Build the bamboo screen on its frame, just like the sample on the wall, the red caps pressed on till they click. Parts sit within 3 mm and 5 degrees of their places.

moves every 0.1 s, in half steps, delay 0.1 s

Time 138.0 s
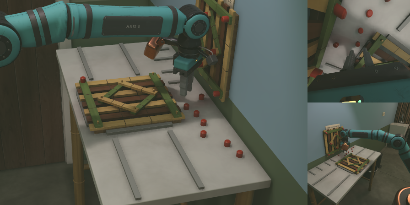C531 R532701592499600500452500412026

hold
hold
hold
R497498501
R497512501
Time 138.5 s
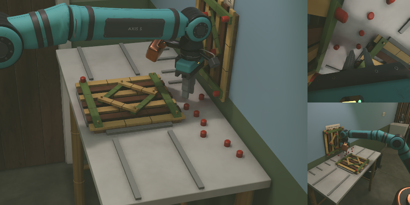C531 R533703592500600500452500412026

R497528501
R497542501
R497546501
R496542500
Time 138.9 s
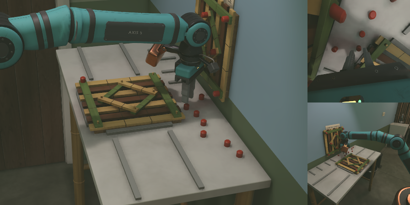C531 R533708592500600500452500412026

R497534501
hold
R497508501
hold
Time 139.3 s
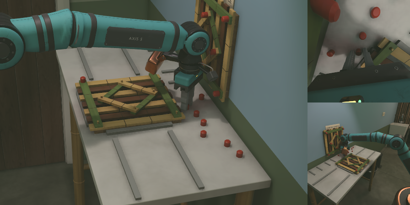C531 R533714592500600500452500412026

hold
hold
R498496499500500500474
hold
hold
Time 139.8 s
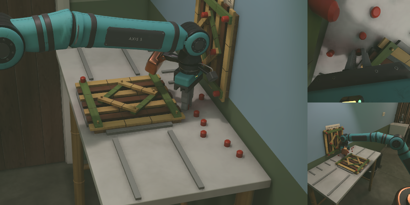C531 R533714592500600500452500412017

R497496501
R497488501
R497472501
R497448501
R497424501
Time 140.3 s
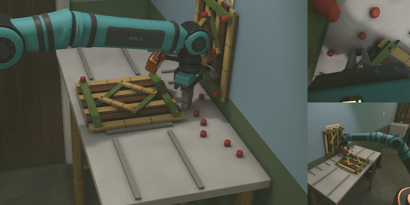C531 R533713592500600500452500412017

R482416508
R454418520
R424438533
R402460543
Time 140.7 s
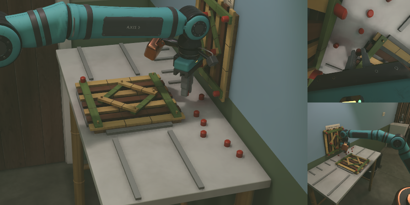C531 R531700593500600500452500412017

R391480546
R387492549
R385496549
R385498549
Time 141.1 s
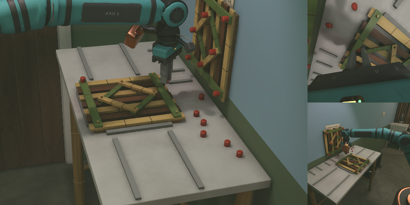C531 R514695601500600500452500412017

R386498550
R386500550
R394504545
R409508538
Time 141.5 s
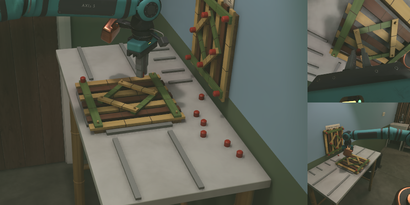C531 R494696610500600500452500412017

R434512527
R459514516
R477512508
hold
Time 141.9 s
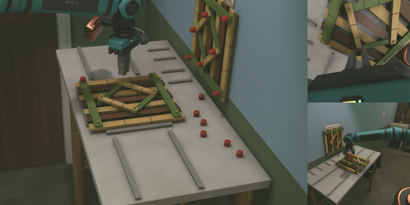C531 R482698615500600500452500412017

hold
hold
R500508500
R500520500
R500528500
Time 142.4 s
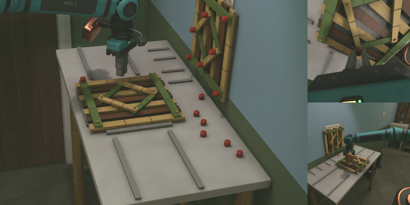C531 R481699616500600500452500412017

R500526500
R498520499
R498516499
R498514499
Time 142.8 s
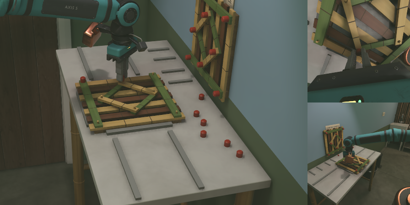C531 R481704616500600500452500412017

R498512499
hold
hold
R498506499
